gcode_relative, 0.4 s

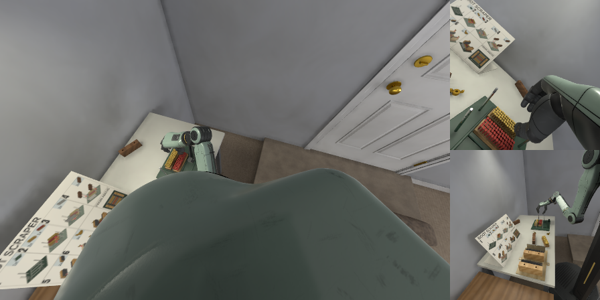R 536 -10 182, 21 14 -97, 68 69 24, 38, tips 20 27 148, 27 84 150, 5 85 150, -16 85 145. Base. Camera 83 -35 890, 39 -25 -89, -55 -83 0

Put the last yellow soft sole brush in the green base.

G91 G1 X0.0 Y0.0 Z0.0 A0.0 B0.0 C0.0 S38.6
M100 (base) -17.9 -0.1 0.5
